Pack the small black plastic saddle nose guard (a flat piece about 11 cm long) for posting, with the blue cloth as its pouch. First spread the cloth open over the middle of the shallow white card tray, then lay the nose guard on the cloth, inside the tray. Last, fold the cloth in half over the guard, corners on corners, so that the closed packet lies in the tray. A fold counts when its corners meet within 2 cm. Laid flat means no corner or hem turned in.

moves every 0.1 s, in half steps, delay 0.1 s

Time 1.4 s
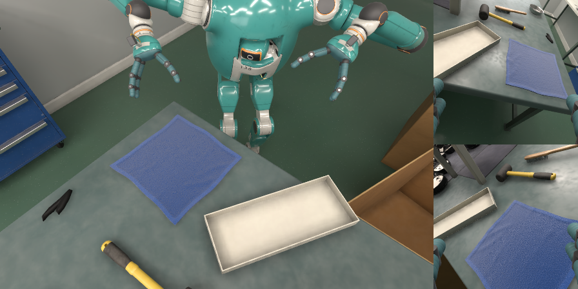C553 R451630404522553418406535497126t500425646i512574647m488574647e400601516 L570626405433554448427468561126t500575645i512426647m488426647e669629463

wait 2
R502502499
R504504498502498499500
R507508497502496499500e496510491
R511510495501494497500e495516487
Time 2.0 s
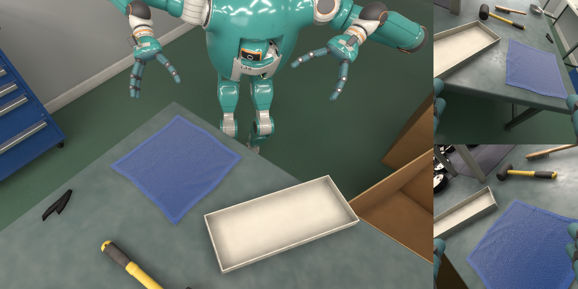C553 R451631404523554419406535496126t500425646i512574647m488574647e400601516 L570626405433554448427468561126t500575645i512426647m488426647e669629463

R515512494501492497500e493518483
R517516493504492498500e492518480
R520518492506490498500e492518475
R525520492504488498500e493520473
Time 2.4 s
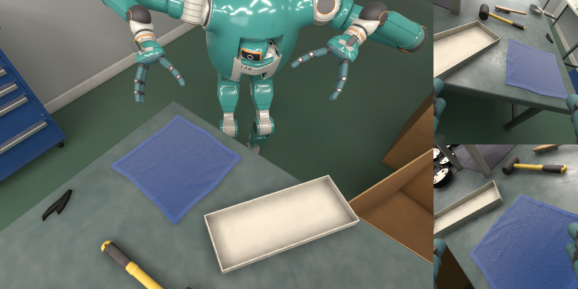C553 R455634402530555422408537491126t500425646i512574647m488574647e398605511 L569626405433554448427468561126t500575645i512426647m488426647e669629463

R529522492504486498500e493522468
R533522491506484498500e492522464
R537524489506482500500e493520457
R539524490504480500500e497516456
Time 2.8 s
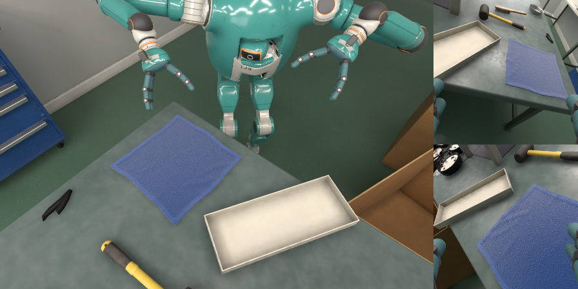C553 R463639401539558429410538481126t500425646i512574647m488574647e396610503 L569626405433554448427468561126t500575645i512426647m488426647e669629463

R542524492505478502500e496516454
R544524491503478503500e497516451
R546524492504476505500e499512449
R545524495505476507500e503506445
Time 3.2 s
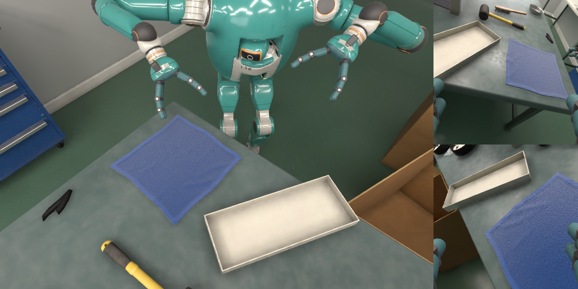C553 R472644399548560437413537469126t500425646i512574647m488574647e396613495 L569625405433554448427468561126t500575645i512426647m488426647e669629463

R543524493504476509500e505502444
R541524494504474509500e505496448
R537520496503474512500e507490449
R531518496503474512500e509486453
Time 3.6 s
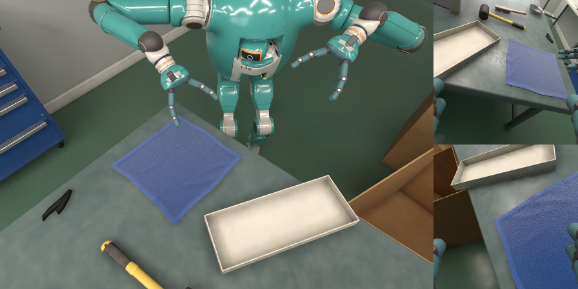C553 R482650398555567450418532452126t500425646i512574647m488574647e397612480 L569626405433554448427468561126t500575645i512426647m488426647e669629463

R526518496502476514500e512480454
R519516494500476517500e511476459
R511512495500478517500e515468464
R503510492500480517500e514464471
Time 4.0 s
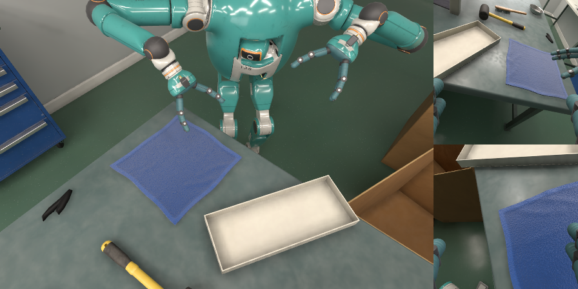C553 R486653397556573460425524439126t500425646i512574647m488574647e399609473 L570626405433554448427468561126t500575645i512426647m488426647e669629463

R496508491499482518500e515464474
R489502489499484518500e512464482
R481498490499486518500
R474496489497488519500e514458497
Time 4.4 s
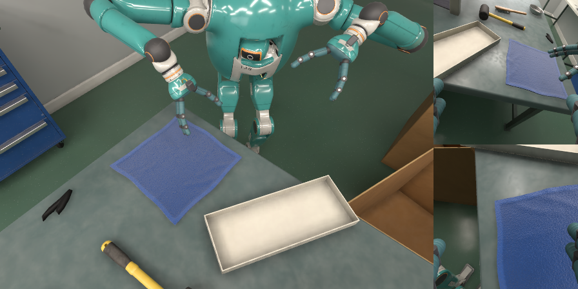C553 R484655395549580467431512428126t500425646i512574647m488574647e403599467 L570625405433554448427468561126t500575645i512426647m488426647e669628463

R468494489499492518500e512458504
R461490490498494516500e513460510
R458486491497494514500e510462513
R452484494497496514500e509466518
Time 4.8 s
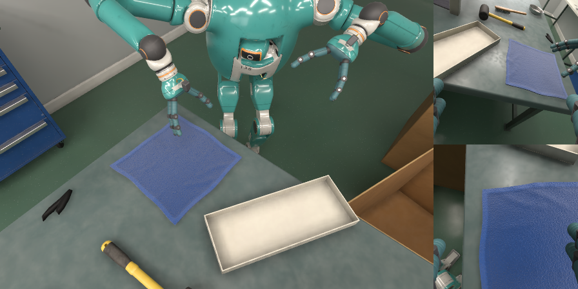C553 R477653393542585468435504425126t500425646i512574647m488574647e405592468 L570625405433554448427468561126t500575645i512426647m488426647e669629463

R451486496499498513500e506472521
R452486500500500511500e505476524
R451484501499502509500e504478526
R451484503499502507500e503482529
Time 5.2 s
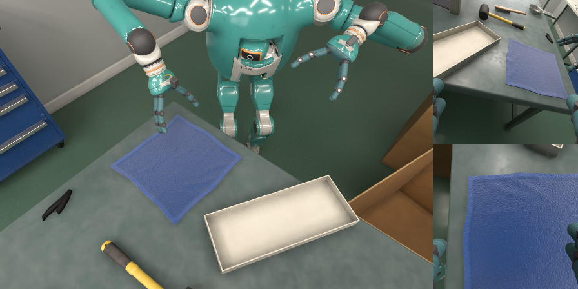C553 R466650393535588468435498424126t500425646i512574647m488574647e407585473 L569626405433554448427468561126t500575645i512426647m488426647e669629463

R453484506500502504500e501486530
R455486507500502504500e501490528
R460486508499502503500e501492528
R464488508e500494526
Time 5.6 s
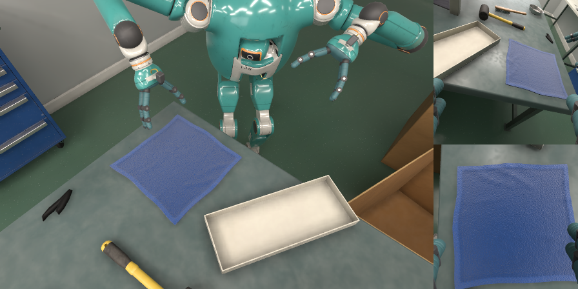C553 R455646394531589466434495425126t500425646i512574647m488574647e407581481 L570626405433554448427468561126t500575645i512426647m488426647e669629463

R467488509500502500500e499496524
R471490508498504501500e499498524
R475492508e499500520
R479494506499502498500e499502518
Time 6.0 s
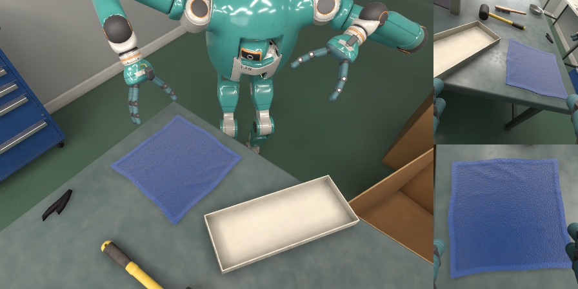C553 R449644395530589465433494426126t500425646i512574647m488574647e407581485 L569626405433554448427468561126t500575645i512426647m488426647e669629463

R483496505e499502513
R487498505e499502509
R491496504
hold
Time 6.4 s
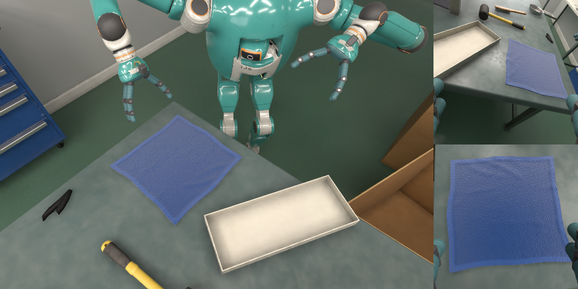C553 R446643397531588465432494427126t500425646i512574647m488574647e407581488 L569626405433554448427468561126t500575645i512426647m488426647e669629463

hold
hold
R500506500 L500506500
R500520500e506506500 L500518500e500520496
R500534500502500499500e512514497 L499534498502500499500e498538490
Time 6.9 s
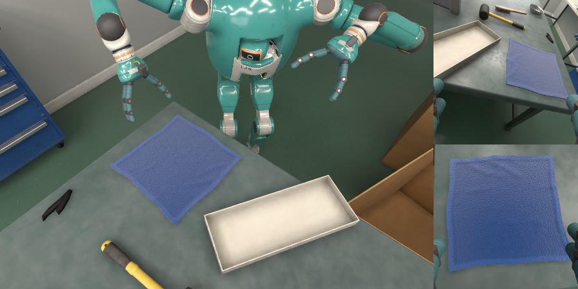C553 R445644397531588465432494427126t500425646i512574647m488574647e407581489 L570626405433554448427469561126t500575645i512426647m488426647e669629463

R502544499e512522497 L499546498e499550492
R499548498e510524498 L500546500e501550497
R500544500e510526498 L501544502e501546497
R500538500e509528501 L500538500e502540495
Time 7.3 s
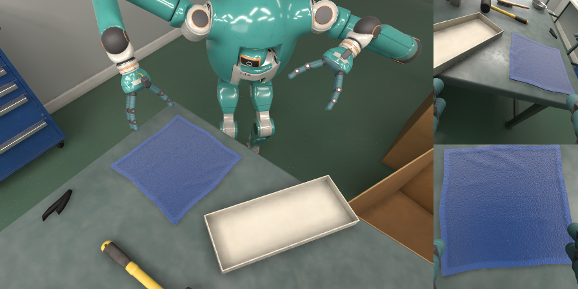C553 R445656397531589466432495426126t500425646i512574647m488574647e409587488 L569638405433554449427468561126t500575645i512426647m488426647e669641462

R500538500e507530501 L500538500e502540495
R500538500e506532500 L500538500e500542496
R500538500e506530500 L500536500e500542496
R500536500e506530500 L500536500e500540496
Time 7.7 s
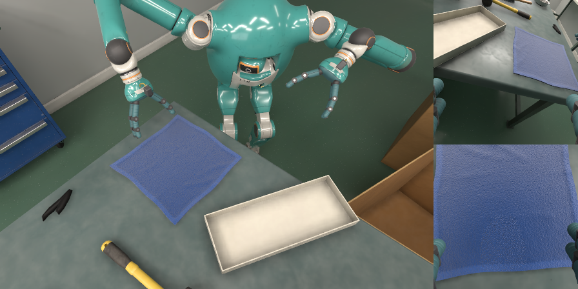C553 R445663397531588465432495427126t500425646i512574647m488574647e410592488 L570645405433554449427468561126t500575645i512426647m488426647e669648461

R500536500e505532502 L500536500e501538497
R500534500498500501500e505532502 L500534500e502538495
R500526500e507530506 L498526501498500501500e501534493
R500512500e504520505 L499512503e500520494
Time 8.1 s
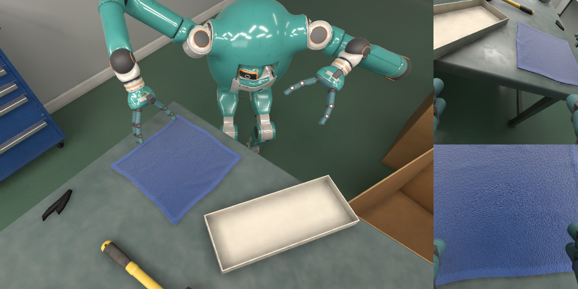C553 R445671397531588465432495427126t500425646i512574647m488574647e412599488 L570653405433554449427468561126t500575645i512426647m488426647e669657460

hold
hold
hold
hold
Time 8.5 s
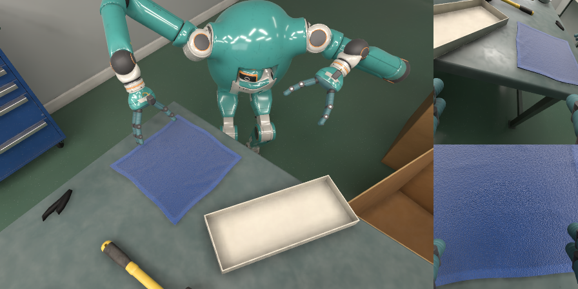C553 R445671397531588465432494427126t500425646i512574647m488574647e412601489 L569654405433553448427469561126t500575645i512426647m488426647e669659459

R506512489500502500500t500501500i500499500m500499500
R512522478503504501500t500505500i500495500m500495500
R516532465506504504500
R519540458506506504500t500504500i500496500m500496500
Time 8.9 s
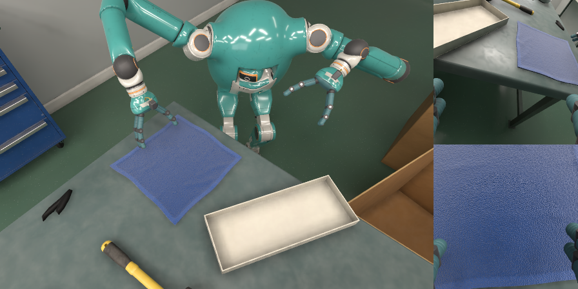C553 R447674393530589465431495428126t500428646i512571647m488571647e412602485 L569654405433554448427468561126t500575645i512426647m488426647e669659459

R518542465t500504500i500496500m500496500
R515538474501502502500i500496500m500496500
R511530485t500503500 L500500500
R507524491
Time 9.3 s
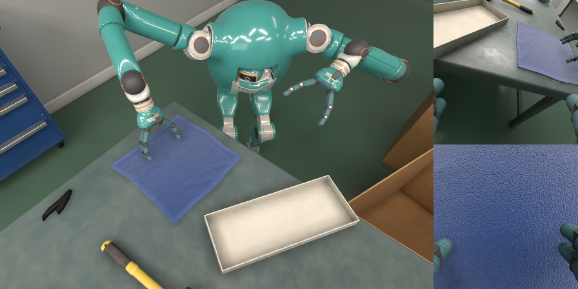C553 R451683387527590467429495429115t500433646i512565647m488565647e409607473 L569654405433554448427468561126t500575645i512426647m488426647e669659459

Rt500511502i500492501m500492501
R501504497t500501500i500499500m500499500
R500500500t500509501i500493501m500493501
Rt500495498i500504499m500504499
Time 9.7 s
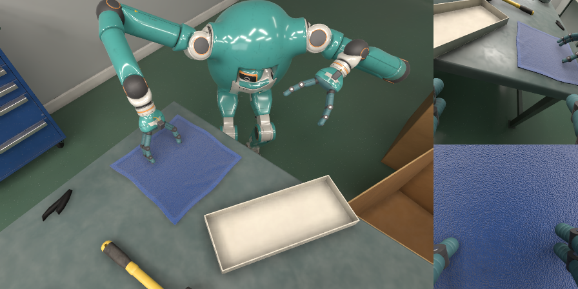C553 R451685386527590467429495429106t500438647i512561648m488561648e408609471 L569654405433554448427468561126t500575645i512426647m488426647e669659459

Rt500496499
R500502500
R502504499
R502504499
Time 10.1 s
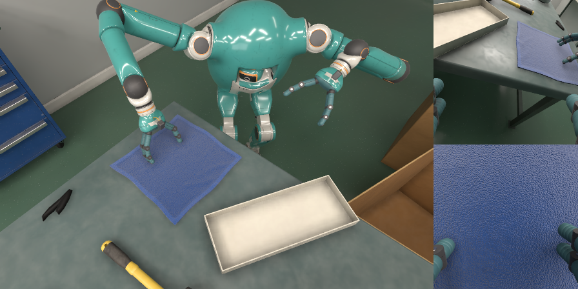C553 R451686386527590467429495429112t500435646i512564647m488564647e408609471 L569654405433554448427468561126t500575645i512426647m488426647e669659459

R501504497
hold
hold
R502504499
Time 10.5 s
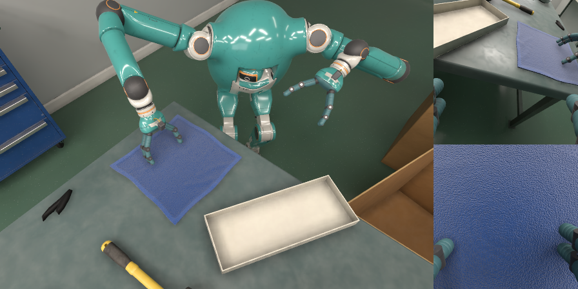C553 R452686385527590467429495429113t500434646i512564647m488564647e408610470 L569654405433554448427468561126t500575645i512426647m488426647e669659459

hold
hold
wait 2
R499502498
R501504497
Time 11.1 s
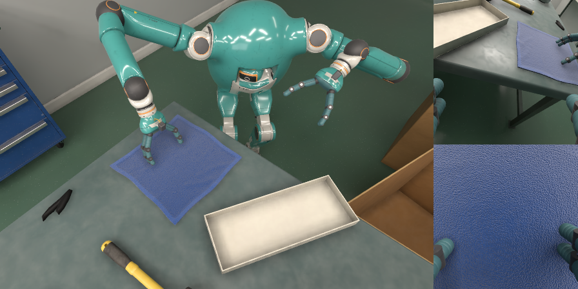C553 R452687385527590467429495429113t500434646i512564647m488564647e408610470 L569654405433554448427468561126t500575645i512426647m488426647e669659459

R502504499
R500504500
R500502500
hold
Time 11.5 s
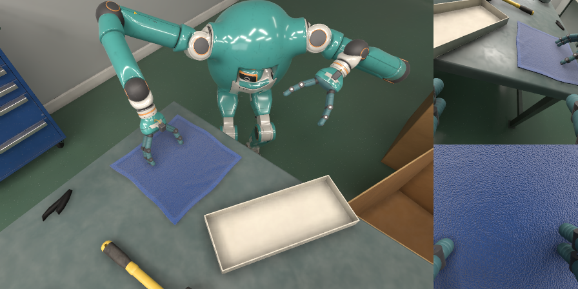C553 R452688385527590467429495429113t500434646i512564647m488564647e408610469 L569654405433554448427468561126t500575645i512426647m488426647e669659459

hold
R500502500
hold
R502502499
R502504499
Rt500500499
R500502500
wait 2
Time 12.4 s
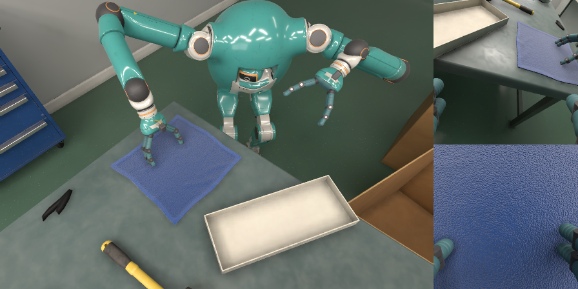C553 R452688385527590467429495429113t500434645i512564647m488565647e408611469 L569654405433554448427468561126t500575645i512426647m488426647e669659459

R493502505500500500500
R484504513t500501501
R472506522
R461510531
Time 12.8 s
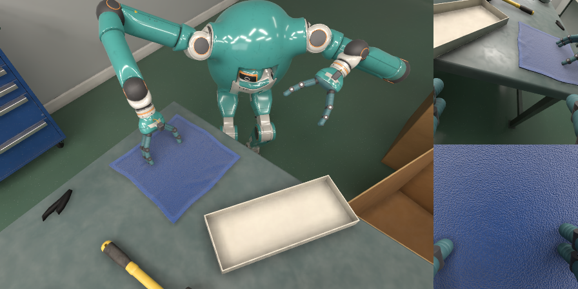C553 R449688387527590467429496429113t500434645i512564647m488565647e409608472 L570654405433554448427468561126t500575645i512426647m488426647e669659459

R452516537
R451520539
R449524540t500502501
R448528543
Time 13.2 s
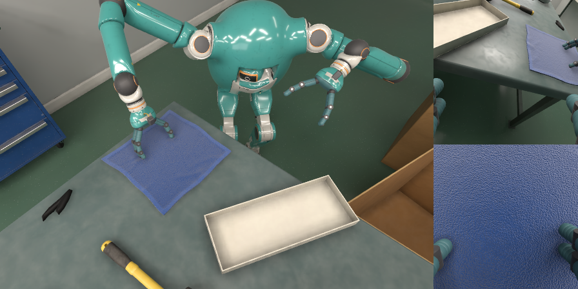C553 R441688393528590466429496430115t500433645i512564647m488565646e410604478 L570654405433553448427468561126t500575645i512426647m488426647e669659459

R445530546m500498501
R443532547t500505502
R449534545
R457536537t500506502m500497501
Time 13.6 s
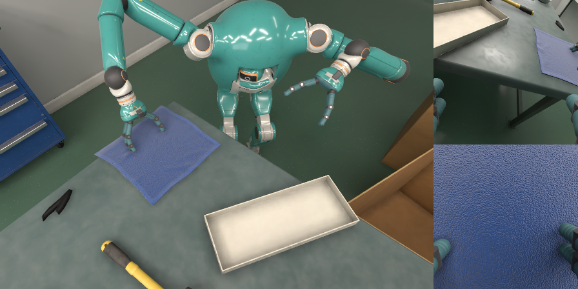C553 R432688401529589465429496430117t500431645i512564647m488566646e411602487 L570654405433553448427468561126t500575645i512426647m488426647e669659459

R466536529t500507502
Rt500508503
Rt500509503m500496502
R489536511
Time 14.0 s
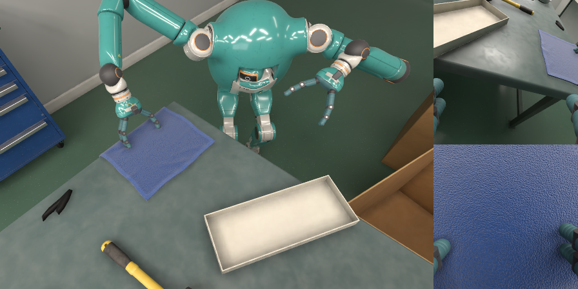C553 R428688404529589466429496430117t500431645i512564647m488566646e412602491 L570654405433553448427468561126t500575645i512426647m488426647e669659459

Rt500510503m500495502
R489536511
Rt500511502m500494502
hold
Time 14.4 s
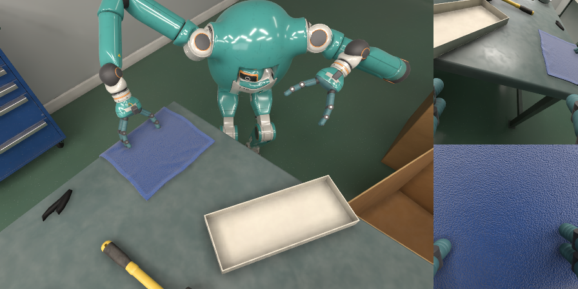C553 R428688404529589466429496430117t500432645i512564647m488566646e412602491 L570654405433553448427468561126t500575645i512426647m488426647e669659459

Rt500512502m500493502
Rt500512503
Rt500512503
Rt500512503m500492503
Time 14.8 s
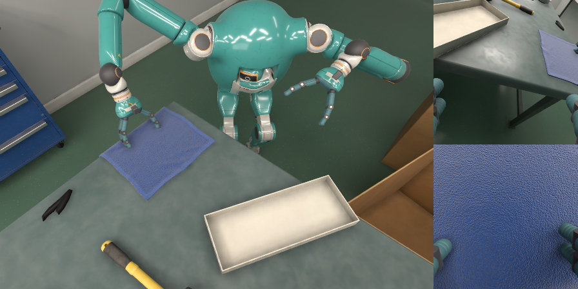C553 R428688405529589466429496430116t500433645i512564647m488567646e412602491 L570654405433553448427468561126t500575645i512426647m488426647e669659459

Rt500513503m500491503
hold
Rt500513503m500490503
Rt500514504 Lt500498500i500502500m500502500
R492522507 L500502485503496497500t500490500i500510500m500510500
R495506504m500489503 L505506470506488493500t500488500i500512500m500512500
R501486493 L507506469506488493500t500489500i500511500m500511500
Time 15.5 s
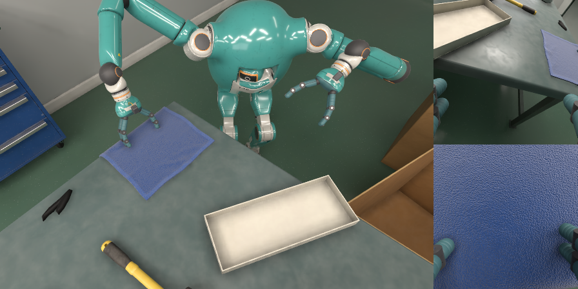C553 R428688405528590467429497430112t500436646i512564647m488565647e412601491 L571654403435555447425469559120t500569646i512432647m488432647e669659458

R510466483t500507501i500498500m500493501 L508506477503490497500t500492500i500511500m500511500
R519458466t500504498i500490500m500494499 L512506476505490496500t500493500i500511500m500511500
R525462449498502501500t500502497i500488500m500494498 L512508467506486493500t500494500i500511500m500511500
R528472430500504500500t500503498i500488500m500494498 L513510458508482493500t500494500i500511500m500511500
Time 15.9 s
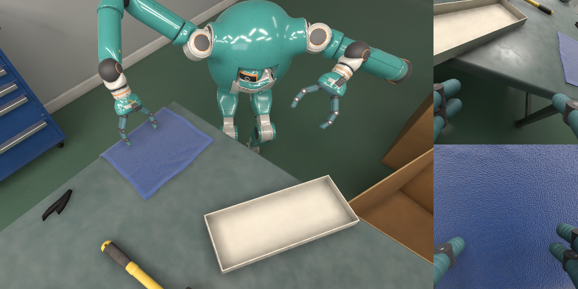C553 R430681400527590467429496429094t500446647i512559647m488555648e413600490 L573656397442560444419470551096t500558646i512446647m488446647e668656455

R530480421500504500500t500504499i500488500m500491499 L515510457508482493500t500494500i500511500m500511500
R531486418t500506499i500488500m500489499 L515510457508482493500t500493500i500511500m500511500
R531490416499504498500t500506500i500488500m500488500 L515510457510482492500t500492500i500512500m500512500
R530494414t500507500i500488500m500488500 L515510457510482492500t500491500i500512500m500512500
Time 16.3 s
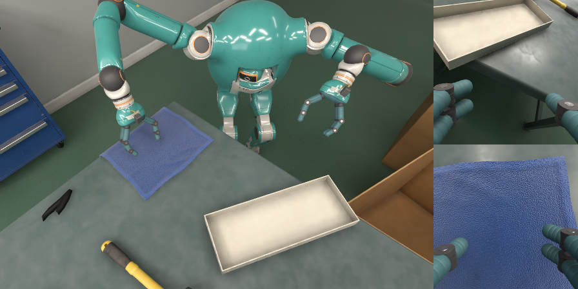C553 R437677383526591467428496431077t500451646i512545647m488545646e410605476 L576658388454566441412472538076t500551646i512458647m488458647e665654449

R531494416497504499500t500507500i500488500m500488500 L515510457508482493500t500491500i500512500m500512500
R531492416498504501500t500507500i500488500m500488500 L515510457508482493500t500491500i500512500m500512500
R530490414500504500500t500508500i500488500m500488500e500622400 L516510459507482491500t500491500i500512500m500512500
R532494414499504498500t500511500i500488500m500488500 L515510457507482491500t500489500i500506500m500506500
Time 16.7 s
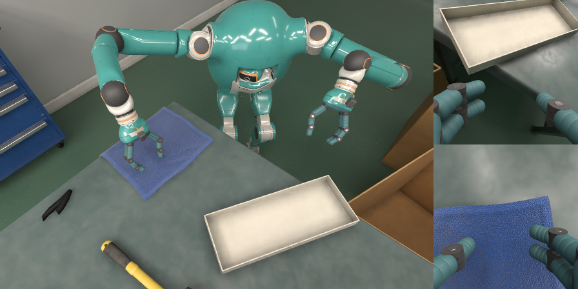C553 R443675364526590466426496433055t500459646i512532647m488531647e405625458 L580660378466573441406475524052t500541646i512472647m488472647e660653442

R537492416498504501500t500512500i500495500m500495500 L515508457508482493500t500488500i500506500m500506500
R538494420498504501500t500512500i500495500m500495500 L516508459508482493500t500487500
R538494420500504500500t500503500m500498500 L515510457508482493500t500498499i500503499m500503499
R543496420500504500500t500512496i500487497m500488497 L515510457508482493500t500490497i500508498m500508498
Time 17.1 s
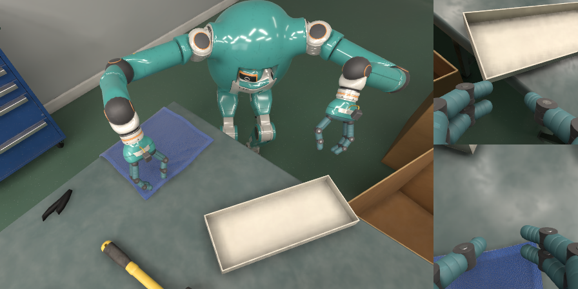C553 R451674346525590465424496436034t500472646i512523647m488523647e413642436 L583662369479578441402481509032t500527646i512478647m488478647e655651436

R548496422498506501500t500505500i500498500m500499500 L517510456508482493500t500498500i500501500m500501500
R552496425497510499500t500510497i500494498m500494498 L515510457507482491500t500490498i500505499m500505499
R553496429499512498500t500500501i500505501m500504501 L515510457507482491500t500499501i500496501m500496501
R560500436499514498500t500499501 L515510457508482493500
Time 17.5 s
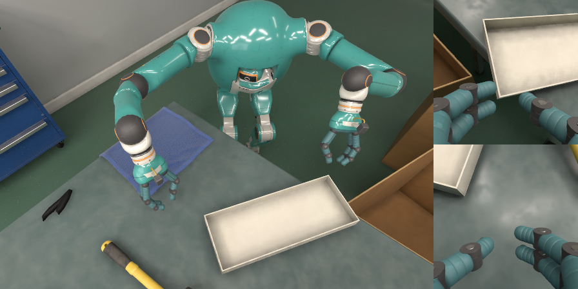C553 R462672329524590464420497440020t500480644i512517645m488517645e428645420 L587665359492583444401487495022t500521645i512483646m488483646e648650430

R567500442497518499500 L515510457508482493500
R575502450497520499500 L515510457508482493500i500498500m500498500
R580502459499522498500 L515510457508482493500
R581504465499522498500 L515510462508484493500
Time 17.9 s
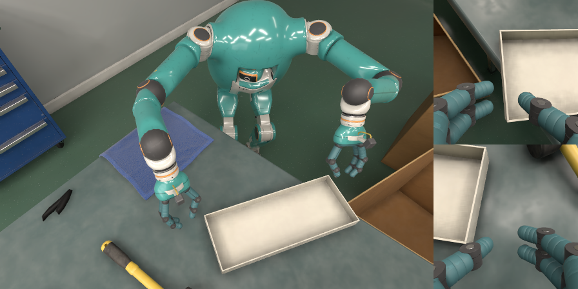C553 R478673317520590460413497451026t500478645i512521646m488520646e445643409 L591667350504586450402493480026t500522645i512479647m488479647e641648425

R580504469499522498500 L512508465506486493500
R571504478499518498500 L509506470504488494500
R558504483500514500500 L509506475504490494500
R534502488498510501500 L504502483503494497500
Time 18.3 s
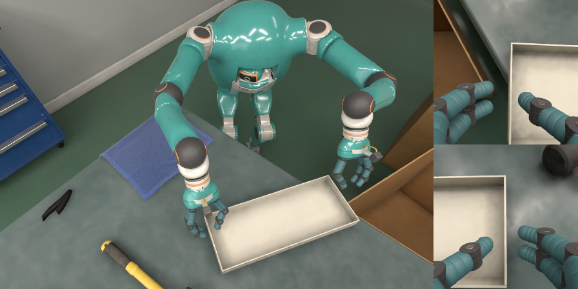C553 R494673311514589458406498465026t500478645i512521646m488520646e460641404 L593669343513588455404499470026t500522645i512479646m488479646e634645421

hold
L500500500
R498502501
hold
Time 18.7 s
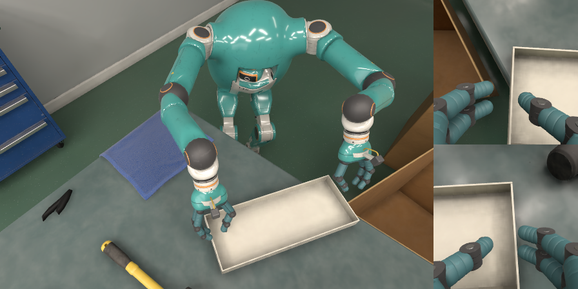C553 R497673310513589456405498468026t500478645i512521646m488520646e464641403 L594669341515589456405501469026t500522645i512479646m488479646e632645419

R500500500
R499504498 L497506499500498500500
R495516489502498499500 L493526499
R492530481502496499500 L488548496500496500500
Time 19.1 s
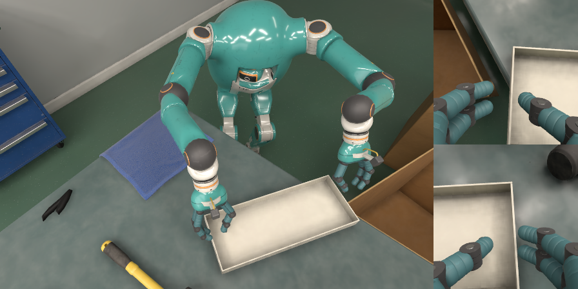C553 R497674309513589457406498467026t500478645i512521646m488520646e464641403 L593670341515588456405500468026t500522645i512479646m488479646e632645419

R494540479500496500500 L489560494
R495544483 L493560492500498500500
R499538487 L500546494
R501528491 L500528496
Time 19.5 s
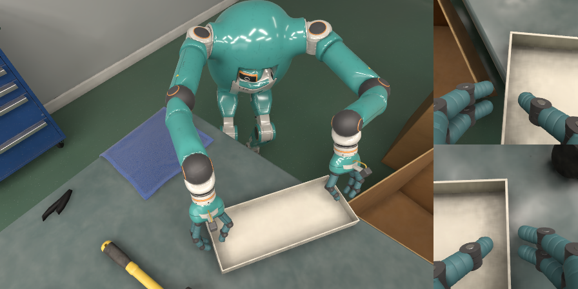C553 R495683305514589457406498465026t500478645i512521646m488520646e470643402 L592684340516588456406501466026t500522645i512479646m488479646e631652419

R501514497 L501512497
hold
hold
hold
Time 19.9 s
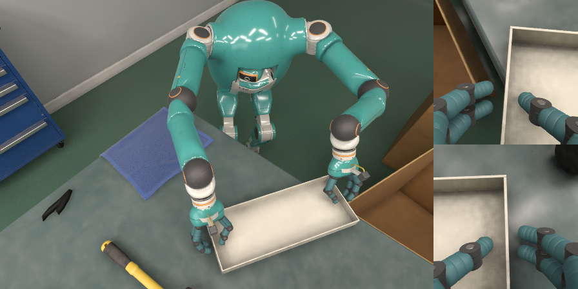C553 R495685305514589457406498465026t500478645i512521646m488520646e470644402 L592685339516588456406500466026t500522645i512479646m488479646e631652419

Rt500505500i500496500m500496500 Lt500495500i500505500m500505500
hold
Ri500496500 Lt500495500
Rt500505500i500496500m500496500 Lt500495500i500505500m500505500
Rt500505500i500496500m500496500 Lt500495500i500505500m500505500
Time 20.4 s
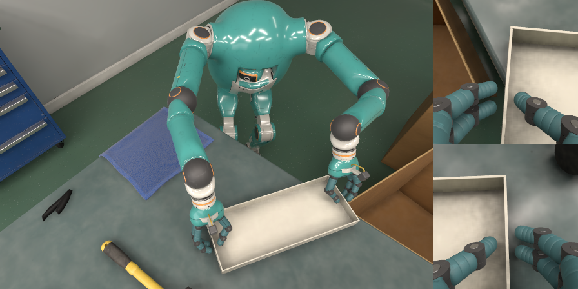C553 R495685305514589457406498465018t500482645i512517646m488517646e470644402 L592685339516588456406500466017t500517645i512483646m488483646e631652419

Ri500496500m500496500 Lt500495500
Rt500505500i500495500m500496500 Lt500495500i500505500m500505500
Rt500505500i500496500m500496500 Lt500495500i500505500m500505500
Ri500495500m500496500 Lt500495500i500505500m500505500
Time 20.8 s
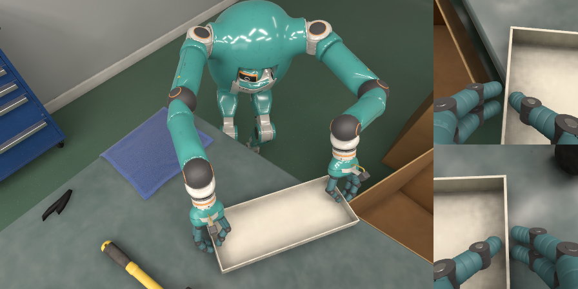C553 R495685305514589457406498465008t500488645i512513646m488513646e470644402 L592685339516588456406500466006t500511645i512488647m488488647e631652419

Rt500505500i500495500m500496500 Lt500495500i500505500m500505500
Rt500505500i500495500m500496500 Lt500499500i500505500m500501500
Rt500500501i500499500m500496500 Lt500498499i500502499m500502499
Rt500502499i500498499m500499499 L500502500t500494497i500504498m500505498
Rt500505497i500496498m500497498 Lt500491496i500505497m500507497
Rt500509495i500493497m500495497 Lt500491496i500506497
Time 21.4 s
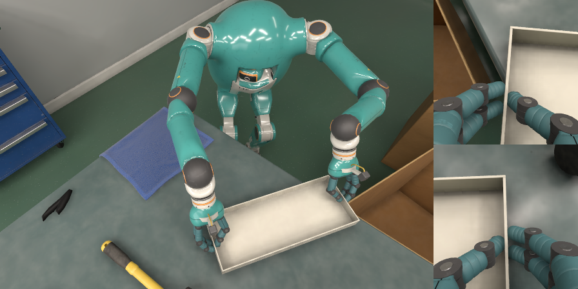C553 R495685305514589457406498465000t500492646i512509647m488509646e470644402 L592685339516588456406500466000t500508645i512492647m488492647e631652419

Rm500494498 Lt500491496i500506497m500507497
Ri500493497m500494498
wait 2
R490498513 L490500513
R477498529 L478500526
R463498547 L466500540500502500500
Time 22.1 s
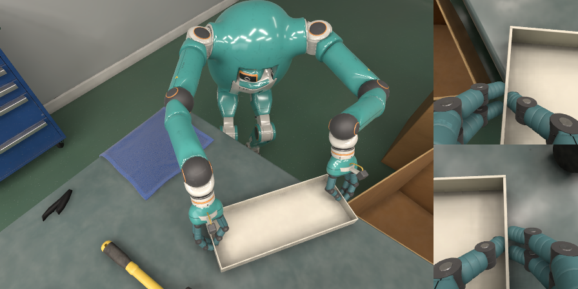C553 R493685307514589457406498465000t500493645i512509646m488508646e463646403 L589685342516588456406500466000t500508645i512492646m488492647e631653420

R457498559499502498500 L461500548
R457498563500504500500 L461500553500502500500
R456498561 L459500553500504500500
R456496561500502500500 L459502553
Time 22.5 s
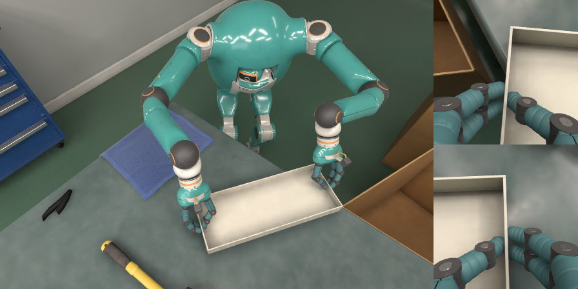C553 R484685320513589456406498467000t500493645i512509646m488508646e442650411 L581685353515588455405500468000t500508645i512492646m488492647e632654420

R454498562 L457500554502502499500e497488497
R454498562502502499500 L457500554500502500500e500468496
R458498560502502499500 L460500551500502500500e500462496
R464498549 L467500541e498468496
